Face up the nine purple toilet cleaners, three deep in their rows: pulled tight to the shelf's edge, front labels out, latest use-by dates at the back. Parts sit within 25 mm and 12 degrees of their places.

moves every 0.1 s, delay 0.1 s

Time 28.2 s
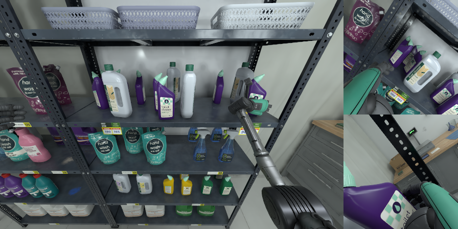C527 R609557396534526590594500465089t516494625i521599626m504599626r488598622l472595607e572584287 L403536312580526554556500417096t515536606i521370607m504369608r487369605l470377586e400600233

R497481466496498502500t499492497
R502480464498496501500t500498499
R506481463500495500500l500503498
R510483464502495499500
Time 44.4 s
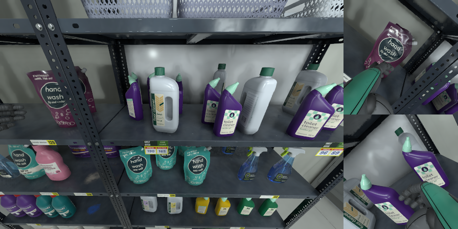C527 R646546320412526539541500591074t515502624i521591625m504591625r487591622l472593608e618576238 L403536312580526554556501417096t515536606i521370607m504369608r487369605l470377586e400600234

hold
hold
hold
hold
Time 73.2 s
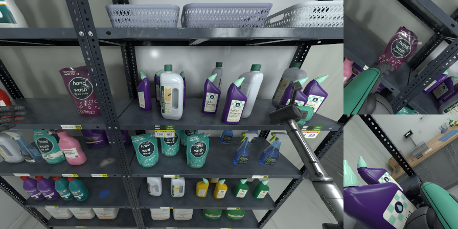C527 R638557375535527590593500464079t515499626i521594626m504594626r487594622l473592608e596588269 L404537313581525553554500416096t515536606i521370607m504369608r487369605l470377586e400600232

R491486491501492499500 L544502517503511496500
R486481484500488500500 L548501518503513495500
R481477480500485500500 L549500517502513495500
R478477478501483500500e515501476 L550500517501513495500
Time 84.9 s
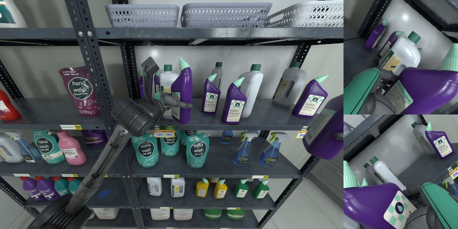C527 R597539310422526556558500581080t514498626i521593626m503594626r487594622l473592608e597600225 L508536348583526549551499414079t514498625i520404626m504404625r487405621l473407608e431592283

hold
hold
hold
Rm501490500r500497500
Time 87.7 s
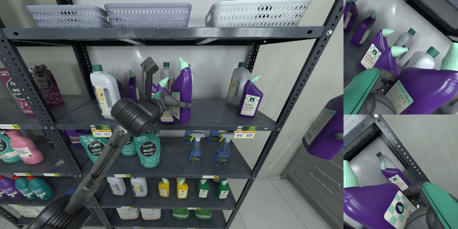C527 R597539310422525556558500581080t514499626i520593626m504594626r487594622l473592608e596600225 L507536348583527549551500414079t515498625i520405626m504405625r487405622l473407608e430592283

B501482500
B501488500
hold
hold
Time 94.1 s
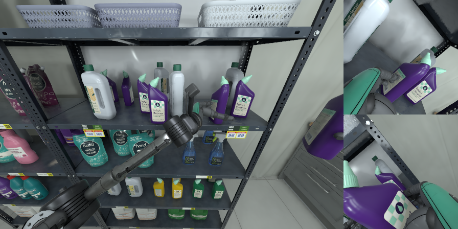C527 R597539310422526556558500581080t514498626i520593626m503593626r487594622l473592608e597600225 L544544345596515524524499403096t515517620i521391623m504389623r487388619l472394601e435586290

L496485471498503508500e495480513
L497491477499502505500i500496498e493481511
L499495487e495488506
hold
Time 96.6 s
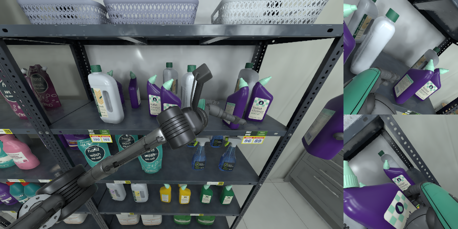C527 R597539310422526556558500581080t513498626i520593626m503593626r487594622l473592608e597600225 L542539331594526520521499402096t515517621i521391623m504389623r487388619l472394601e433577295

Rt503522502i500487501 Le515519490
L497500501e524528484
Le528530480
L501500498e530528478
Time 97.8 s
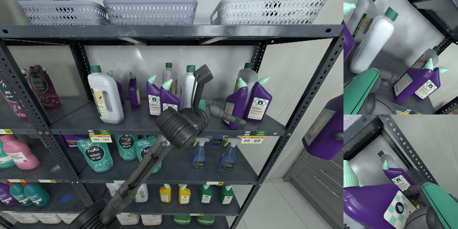C527 R597539310422526556558500581080t514498626i520593626m503593626r487594622l473592608e597600225 L542539331594526520521499402096t515517621i521391623m504389623r487388619l472394601e452595281

L473512504500501500500t500493502i500506502m500501500e456498504
L459515505t500498501i500499500m500501501r500502501e445500497
R497498500 L450516506500502500500t500497501i500498500r500501501e450508484
L447515505500502500500t500491502i500501500m500502500e453510476
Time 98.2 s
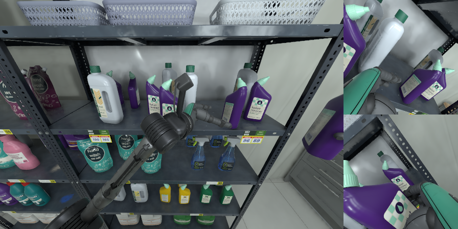C527 R597539310422526556558500581080t514498626i520593626m503593626r487594622l473592608e597600225 L532543333595526520521499402096t515512622i521399626m504390623r487392621l472395602e436595281

L448513505500502500500t500500501i500498499m500501500e453505474
L450507505i500497499m500502502r500501500e455498476
L452502505e459494479
L456498506
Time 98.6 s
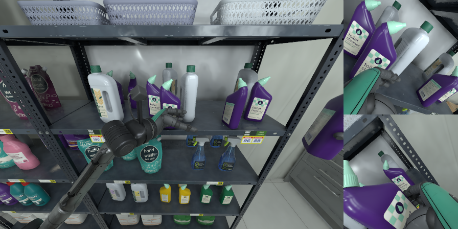C527 R597539310422526556558500581080t514498626i520593626m503593626r487594622l473592608e597600225 L510549335595526517518499402096t515510623i521395624m504391624r487392621l472395602e416597271

L459496507500499500500t500501500
L463496508500498500500
L465497508500497500500
Rt501522502m501490500 L462497509500494500500
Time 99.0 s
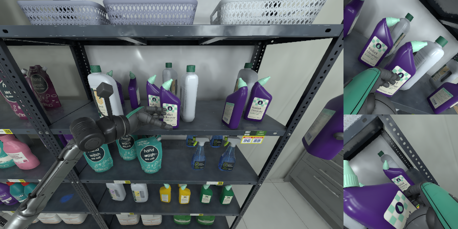C527 R597539310422526556558500581080t514498626i520593626m503593626r487594622l473592608e597600225 L493548338595526519520499402096t515513623i521394624m504393625r487393621l472395602e404594264

L457498509500492500500
L452498509500490500500
L448499509500488500500
L447500507501487500500
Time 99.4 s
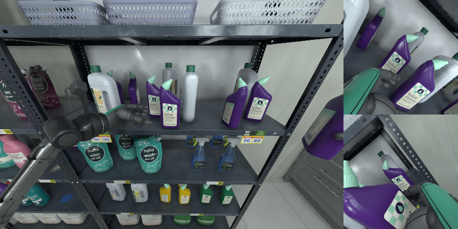C527 R597539310422526556558500581080t513499626i520593626m503594626r487594622l473592608e597600225 L474547343592526529530499405096t515513623i521394624m504393625r487393621l472395602e395591256

L447501505501486500500
L448502504500487500500
L451503503500488500500
L455503504500489500500
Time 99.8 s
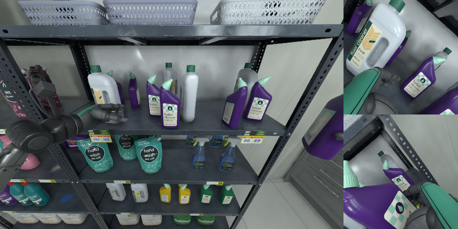C527 R597539310422526556558500581080t513499626i520593626m503594626r487594622l473592608e597600225 L452547346585526546548500412096t515513623i521394624m504393625r487393621l472395602e391591245

L458503505500490500500e498500486
L460503508500492500500
L461504510500493500500
L463503513500495500500
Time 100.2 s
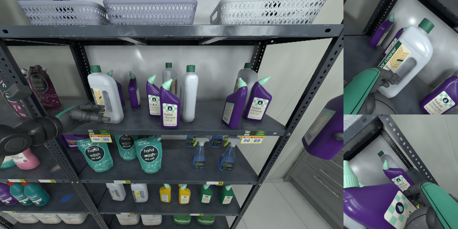C527 R597539310422526556558500581080t513499626i520593626m503594626r487594622l473592608e597600225 L433549349578526558560500420096t515513623i521394624m504393625r487393621l472395602e390591239

L465503516500496500500
L467503520500497500500
L468503524500498500500
L467503530
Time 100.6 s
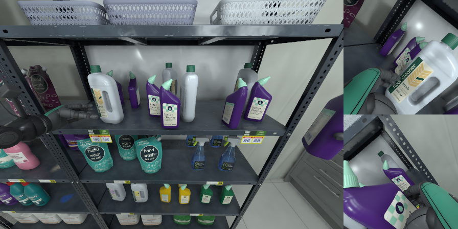C527 R597539310422526556558500581080t513499626i520593626m503594626r487594622l473592608e597600225 L418550356574526562564500423096t515513623i521394624m504393625r487393621l472395602e389590240

L466504535
L466504538500501500500
L468504538500502500500
L474503536
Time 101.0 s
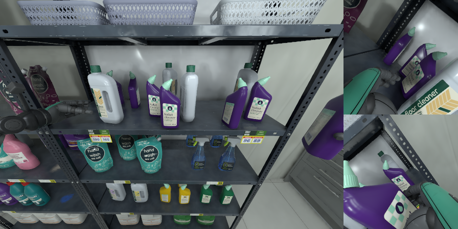C527 R597539310422526557559500581080t513499626i520593626m503594626r487594622l473592608e597600225 L404552371575526561564500423096t515513623i521394624m504393625r487393621l472395602e386584249

L481503534500501500500
L489503534500501500500
L496503534500501500500
L505503534500501500500
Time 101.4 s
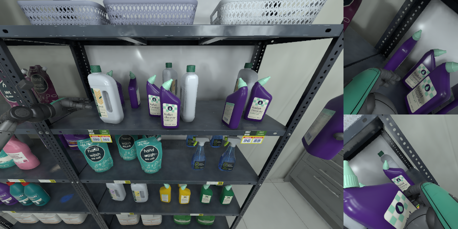C527 R597539310422526557559500581080t513499626i520593626m503594626r487594622l473592608e597600225 L395553386576526559561500421096t515513623i521394624m504393625r487393621l472395602e388578262

L512503532500501500500
L516502527500501500500
L516501520500501500500
L510500510
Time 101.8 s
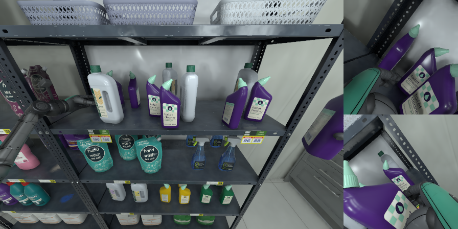C527 R597539310422526557559500581080t513499626i520593626m503594626r487594622l473592608e597600225 L399554399578526557559500420096t515513623i521394624m504393625r487393621l472395602e394575275

hold
Rt503522502
L500499499
L501500501500501500500
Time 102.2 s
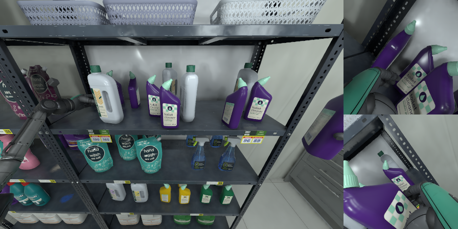C527 R597539310422526556558500581080t513499626i520593626m503594626r487594622l473592608e597600225 L402554402578526557559500419096t515513623i521394624m504393625r487393621l472395602e396574277

L507501507500504500500
L514502514500506500500
L520501517500506500500
L523500516500504500500
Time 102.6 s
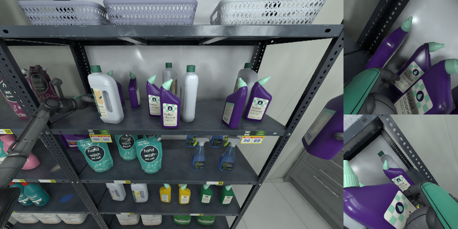C527 R597539310422526557558500581080t514499626i520593626m503593626r487594622l473592608e597600225 L405555405581526553555500417096t515513623i521394624m504393625r487393621l472395602e399572281

L520500513
L515500509
L508500504
hold
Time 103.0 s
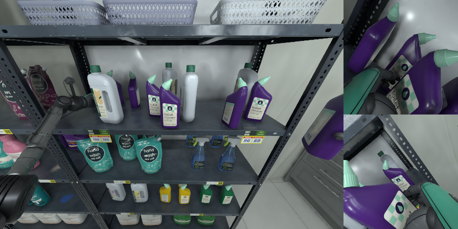C527 R597539310422526556558500581080t514499626i520593626m503593626r487594622l473592608e597600225 L413555410583526550552500415096t515513623i521394624m504393625r487393621l472395602e404570286

hold
hold
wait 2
L499500500
L498500500
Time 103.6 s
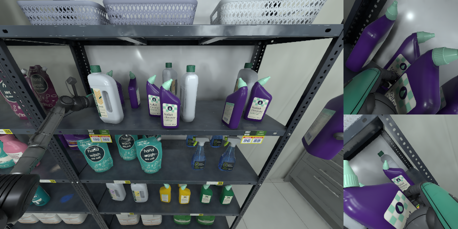C527 R597539310422526556558500581080t514499626i520593626m503593626r487594622l473592608e597600225 L414555411582526550552500415096t515513623i521394624m504393625r487393621l472395602e404570287

hold
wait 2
L500500500t500494502i500504502m500507500r500505500l500504503
Lt500489502i500510502m500512500r500510500l500509505
L501499500t500489501i500511501m500512500r500513500
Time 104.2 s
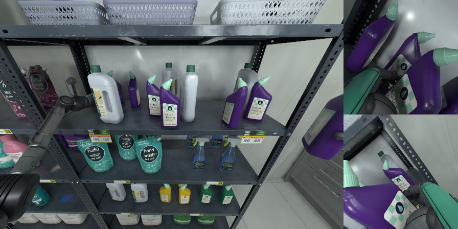C527 R597539310422526556558500581080t514499626i520593626m503593626r487594622l473592608e597600225 L414555411582526550552500415096t515512623i521394624m504394625r487394621l472396602e404570287

L501499500t500488500i500509500m500512500r500513500
Lt500497501i500496499m500499500r500502500
Lt501486503i500499501m500501500
Lt501474502i500507502m500503500r500497500
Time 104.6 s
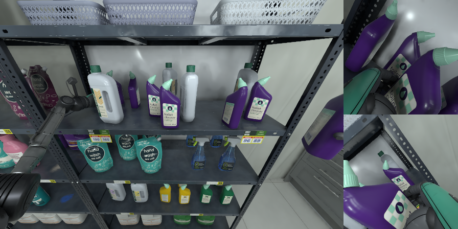C527 R597539310422526556558500581080t514499626i520593626m503593626r487594622l473592608e597600225 L414555411582526550552500415083t515503624i521404626m504406625r487407621l472404607e405570287

Lt501471501i500512502m500506500r500500501
Lt501474500i500513502m500510500r500507501
Lt501475499l500501500
Lr501506500
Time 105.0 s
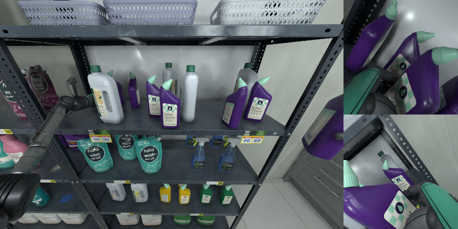C527 R597539310422526556558500581080t514499626i520593626m503593626r487594622l473592608e597600225 L414555411583526550552500415080t515498626i521403627m504404625r487404622l472404607e405570287

L499500500
Li500510502r501506500
L499499500500500500500
L499497500
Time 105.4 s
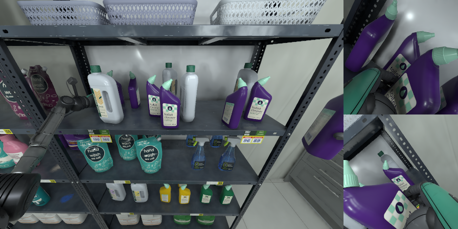C527 R597539310422526556558500581080t514499626i520593626m503593626r487594622l473592608e597600225 L414555411582526550552500415080t515499625i521404627m504405626r488406621l472405607e405570287

L499493499
L493488494500499500500
L486484488501498500500
L479482480501497500500
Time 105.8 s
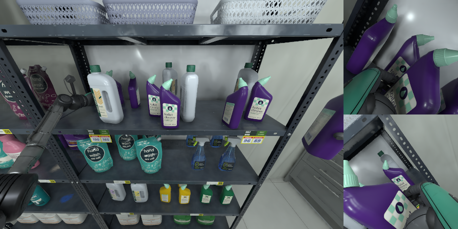C528 R597539310422526556558500581080t514499626i520593626m503593626r487594622l473592608e597600225 L412553410582526551553500415080t514499625i521404627m503405626r487406621l472405607e404570286

L475479475501497500500
L475479474500497500500
L478481474500496500500e479499479
L482483473500496500500t503473500m501508500r500505501
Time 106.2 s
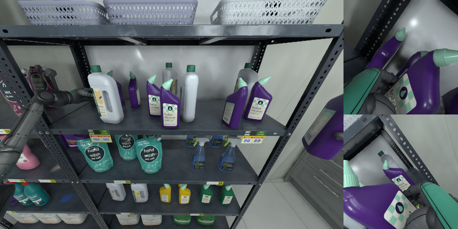C527 R597539310422526556558500581080t514499626i520593626m503593626r487594622l473592608e597600225 L403545401579526555557500418080t514499625i521404627m503405626r487406621l472405607e397571280

L484483471501496500500
L488485468500496500500
L491485465500496500500
L496487463500495500500
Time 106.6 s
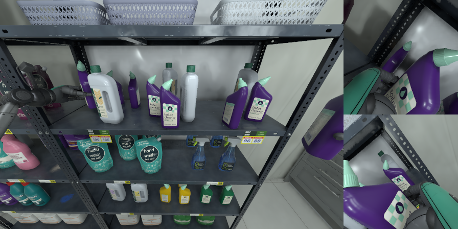C527 R597539310422526556558500581080t514499626i520593626m503593626r487594622l473592608e597600225 L396540388575526561563500422080t514499625i521403627m504405626r487405622l472405607e388571269

L501490461500494500500t504474500i499510502
L507492458501494500500
L511494456501493500500
L513496453500493500500
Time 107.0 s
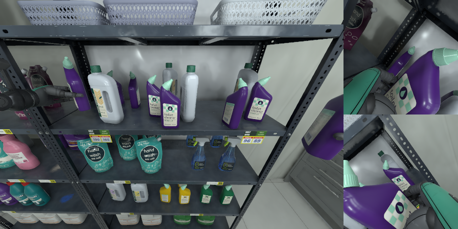C527 R597539310422526556558500581080t514499626i520593626m503593626r487594622l473592608e597600225 L397536372569526568570501429080t514499625i520403627m504405626r487406622l472405607e382574254

L514498450500492500500
L514500451500492500500
L513501456500493500500
Rt501522502i501487501m500489500 L511501465500493500500
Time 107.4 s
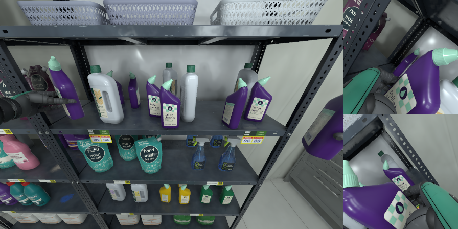C527 R597539310422526556558500581080t514499626i520593626m503593626r487594622l473592608e597600225 L402536352560526576578501438080t515499625i520403627m503405626r487406622l472405607e384583240

L510501474500494500500
L507501486500496500500
hold
hold
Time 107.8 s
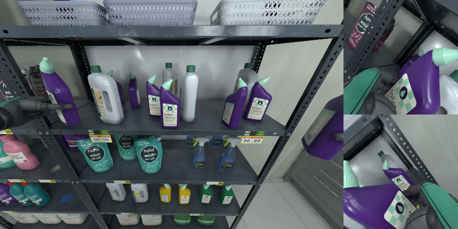C527 R597539310422526556558500581080t513498626i520593626m503593626r487594622l473592608e597600225 L406537343553526580583501444080t515499625i520403627m503405626r487406622l472405607e388589235

hold
hold
B500498500
B499494500
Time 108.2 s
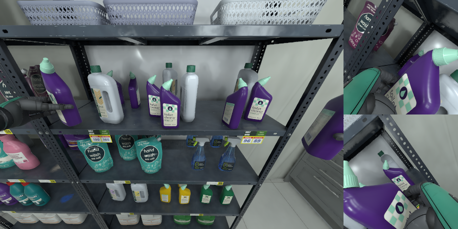C527 R597539310422526556558500581080t513498626i520593626m503593626r487594622l473592608e597600225 L406537343554526580583501444080t515499625i520403627m503405626r487406622l472405607e388589235

B498488500
L503497498500500500500 B496482500
B495476500
B494471500
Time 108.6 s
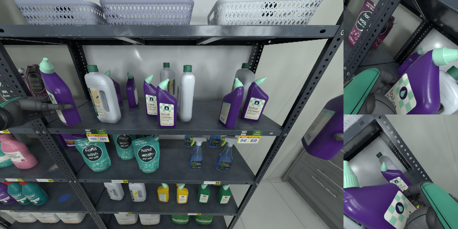C528 R597539310422526556558500581080t513498626i520593626m503593626r487594622l473592608e597600225 L406537343554526580583500444080t515499625i520403627m503405626r487406622l472405607e388589235

B494467500
B493464500
B492460500
L500499499 B491457500
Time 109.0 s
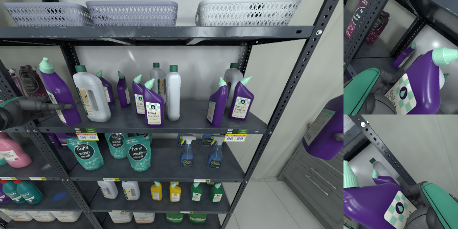C527 R597539310422526556559500581080t513498626i520593626m503593626r487594622l473592608e595600226 L406537343554526580583501444080t515499625i520403627m503405626r487406622l472405607e386589236

B491454500
B491452500
Lt502473500i501511502r501504500 B490450500
Rt503522502 B490449501
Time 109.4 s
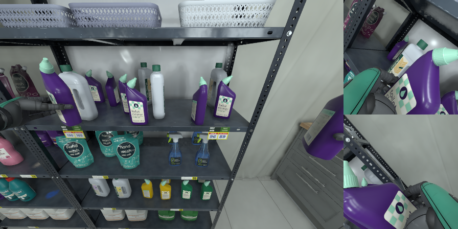C527 R597539310422526557558500581080t513498626i520593626m503593626r487594622l473592608e594600226 L405537343554526580583501444080t515499625i520403627m503405626r487406622l472405607e386589236

B490449501
B490450500
B490451500
B490452500
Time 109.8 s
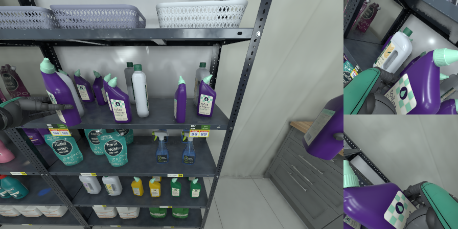C527 R597539310422526556558500581080t514498626i520593626m503593626r487594622l473592608e594600226 L405537343554526580583501444080t514499625i521404627m504405626r487406622l472405607e385589236

B491454500
B492457500
B492461500
B493465500
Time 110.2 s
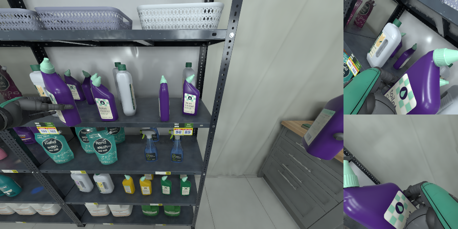C527 R597539310422526557558500581080t514498626i520593626m503593626r487594622l473592608e594600226 L405537343554526580583501444080t514499625i521404627m504405626r487406622l472405607e386589236

Lt504473500r500505500 B494469500
B495473500
B495478500
B496483500
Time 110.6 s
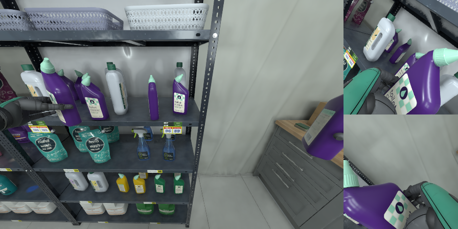C527 R597539310422526556558500581080t514498626i520593626m503593626r487594622l473592608e595600226 L405537343554526580583501444080t515499625i521404627m504405626r487406622l472405607e387589235

B498489500
B499494500
hold
hold
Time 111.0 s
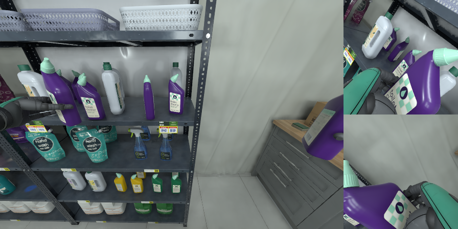C527 R597539310422526556558500581080t514498626i520593626m503593626r487594622l473592608e596600225 L405537343554526580583501444080t515499625i521404627m504405626r487406621l472405607e388589235

hold
hold
hold
hold
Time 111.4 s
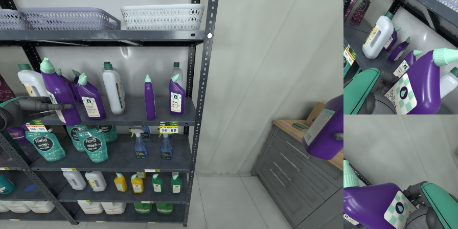C527 R597539310422526556558500581080t514498626i520593626m503593626r487594622l473592608e597600225 L405537343554526580583501444080t515499625i521404627m504405626r487406621l472405607e389589235

hold
hold
L500500500
L504507505500498500500
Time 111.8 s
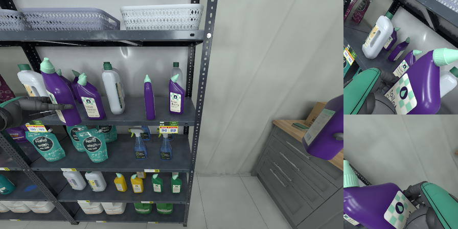C527 R597539310422526556558500581080t514498626i520593626m503593626r487594622l473592608e597600225 L405537343554526580583501444080t515499625i521404627m504405626r487406621l472405607e388589235

L508517512500496500500
L510529519500495500500
L512538523500494500500
L521537525500491500500
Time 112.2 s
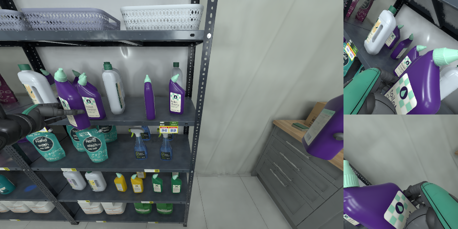C527 R597539310422526557559500581080t514498626i520593626m503593626r487594622l473592608e597600225 L409546350549526583586501449080t515499625i521404627m504405626r487406621l472405607e390592236

L532528525500488500500
L543508525500486500500
L547491524500485500500
L540486527501486500500
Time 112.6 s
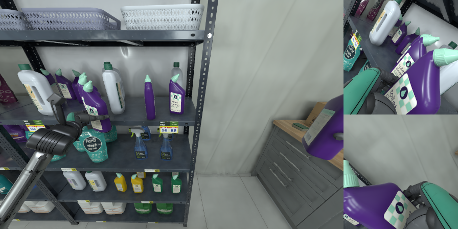C527 R597539310422526557559500581080t514498626i520593626m503593626r487594622l473592608e597600225 L423555361534526591594500465080t515499625i521404627m504405626r487406621l472405607e401599247

L530490529500488500500
L521495526500491500500e526493537
L514497519501493500500e518493525
L507499510501496500500
